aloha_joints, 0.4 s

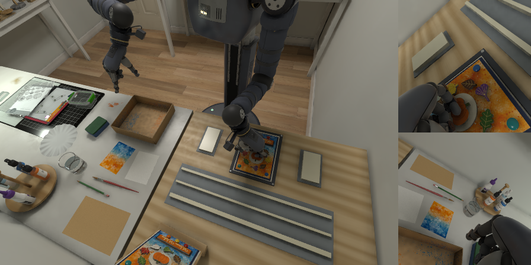R joints 78 53 -80 129 49 -86 75, 480 -167 243, 0 0 -100, 100 0 0, 65, tips 15 -8 124, 15 99 126, 6 44 74, -10 40 66, -21 39 59. L joints 0 0 6 111 -31 -114 88, 376 337 11, 4 -13 -99, 28 -95 13, 29, tips 16 -16 107, 16 -77 106, 7 -44 73, -10 -41 63, -21 -39 58. Torso joints 718. Base. Camera 726 444 705, -39 -41 -83, -60 79 -11
[0.000, 0.007, 0.102, 1.941, -0.544, -1.984, 1.541, 0.30, 0.016, -0.016, 0.107, 0.016, -0.077, 0.106, 0.007, -0.044, 0.073, -0.010, -0.041, 0.063, -0.021, -0.039, 0.058, 1.358, 0.923, -1.391, 2.259, 0.856, -1.493, 1.315, 0.67, 0.015, -0.008, 0.124, 0.015, 0.099, 0.126, 0.006, 0.044, 0.074, -0.010, 0.040, 0.066, -0.021, 0.039, 0.059, 0.718, 0.000, 0.000, 0.000]

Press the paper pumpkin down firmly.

[0.006, 0.009, 0.101, 1.962, -0.544, -2.008, 1.522, 0.31, 0.015, -0.016, 0.108, 0.016, -0.079, 0.108, 0.007, -0.044, 0.074, -0.010, -0.041, 0.065, -0.021, -0.039, 0.059, 1.359, 0.923, -1.390, 2.260, 0.858, -1.493, 1.314, 0.67, 0.015, -0.008, 0.124, 0.015, 0.103, 0.124, 0.006, 0.044, 0.074, -0.010, 0.040, 0.065, -0.021, 0.039, 0.059, 0.717, 0.000, 0.000, 0.000]
